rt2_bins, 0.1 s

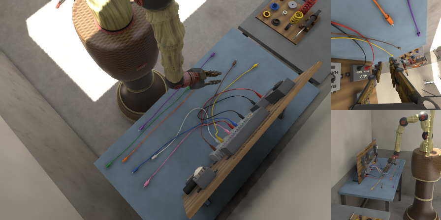R 449 288 131, 20 80 -56, -90 37 21, 24. Base. Camera 679 -135 1046, -25 12 -96, 55 83 -4

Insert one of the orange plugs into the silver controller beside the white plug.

0 122 121 126 126 131 143 209 128 128 128
